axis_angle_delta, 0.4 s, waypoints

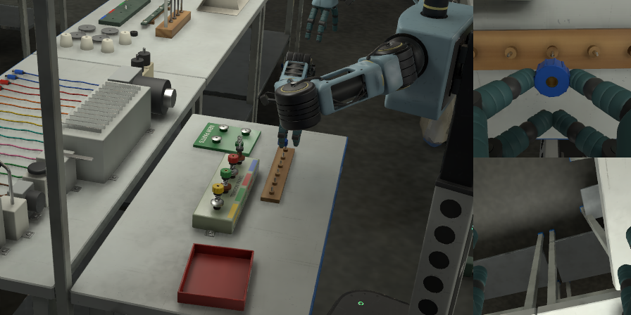R 426 -205 284, 0 0 -100, 0 100 0, 112, tips 19 -66 131, 19 66 131, -19 66 131, -19 -66 131. L 333 191 97, 0 0 -100, 27 -96 0, 21, tips 19 19 131, 19 -19 131, -19 -6 127, -19 6 127. Base. Camera -331 1830 981, 40 -79 -47, -88 -48 6

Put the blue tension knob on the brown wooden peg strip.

right position: 0.0 0.0 0.0
left position: 0.1 -0.1 -4.5; rotation: -0.34 0.39 0.86 0.1; gripper: 0.7; thumb: 0.0 -1.3 -0.5; index: 0.0 1.9 -0.8; middle: 0.0 0.7 -0.3; ring: 0.0 -0.7 -0.3
base: 0.0 0.0 0.0
